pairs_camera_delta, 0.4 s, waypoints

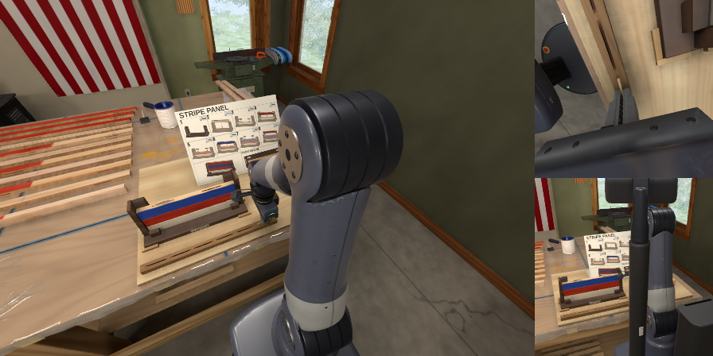R -10 143 688, 0 71 70, -41 -64 65, 3. Base. Camera 628, 0 -71 -70

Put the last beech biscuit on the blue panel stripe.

position x=-93 y=-98 z=-55 rotation rx=+0.0 ry=-0.1 rz=+0.0 grip=-3 | base forward=+0 left=+0 turn_left=+0.0
